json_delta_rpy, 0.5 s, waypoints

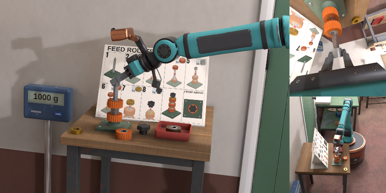R 905 183 175, 80 17 -58, -21 98 0, 29. Base. Camera -6 1515 528, 49 -83 -24, -85 -52 6

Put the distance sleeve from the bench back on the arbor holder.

{"arm": {"position": {"x": 0.0, "y": 0.0, "z": -46.0}, "rotation": {"roll": 0.3, "pitch": -0.3, "yaw": -0.3}, "grip": 0.00}, "base": {"forward": 0.0, "left": -0.1, "turn_left": 0.0}}
